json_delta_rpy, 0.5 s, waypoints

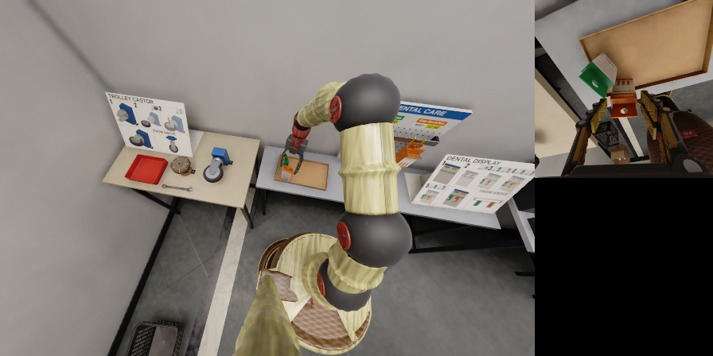R 508 190 124, -26 7 -96, -25 -97 0, 68. Base. Camera 39 207 944, 42 9 -90, 21 -98 0

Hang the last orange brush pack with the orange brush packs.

{"arm": {"position": {"x": -0.1, "y": -0.5, "z": -29.4}, "rotation": {"roll": 0.1, "pitch": -0.6, "yaw": 0.0}}, "base": {"forward": -0.1, "left": 0.1, "turn_left": 0.0}}
